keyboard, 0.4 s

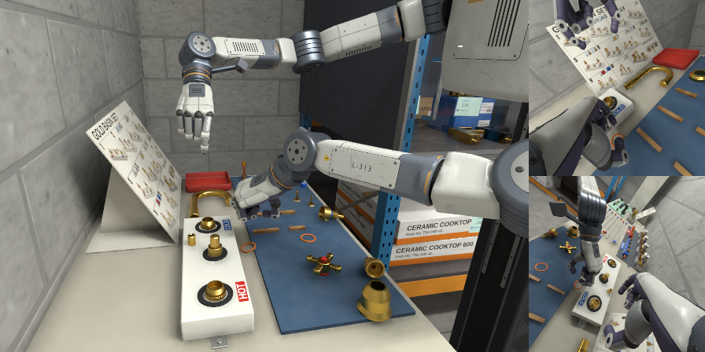R -126 204 727, 0 100 1, 13 1 -99, 40, tips 15 9 117, 15 85 117, 6 43 75, -10 40 66, -22 39 60. L -12 344 664, 3 95 31, 99 2 -17, 14, tips 17 -25 106, 18 -65 106, 6 -44 73, -10 -40 65, -21 -39 59. Base. Camera 416, 1 35 94, 100 -2 0

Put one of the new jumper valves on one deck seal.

L> d59 f5 w76 k9 e4 j2 x9 thumb 0 -5 -1 index 0 3 -1 middle 0 0 -1 little 0 -1 0
